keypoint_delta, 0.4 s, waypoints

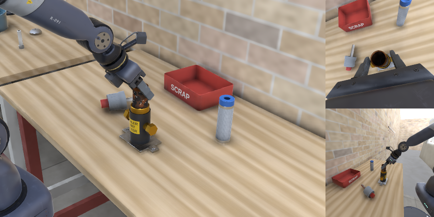R -47 498 992, 46 80 39, 63 1 -77, 60. Base. Camera 1509, 1 49 87, 100 -2 0

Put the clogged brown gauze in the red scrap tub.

R501500502524501468474500530 B500500500
